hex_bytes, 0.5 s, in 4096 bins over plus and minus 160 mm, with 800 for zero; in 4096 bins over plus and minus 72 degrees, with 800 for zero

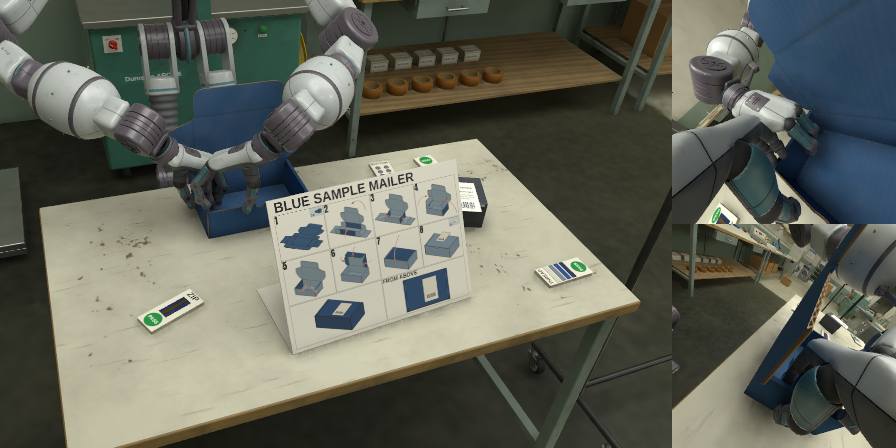R -241 974 1274, 1 100 0, 92 -1 39, 19, tips 21 38 153, 30 78 154, 5 78 155. L -168 927 1212, -8 99 -10, 99 7 -10, 65, tips 21 -15 153, 31 -100 155, 6 -101 153. Base. Camera 1019, 5 62 78, 100 -8 0

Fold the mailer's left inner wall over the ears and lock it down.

800800800800800800EFB8008568008007D580080C7B78027D77E86DA8008008006E58008008007F47F5800800800800800800800
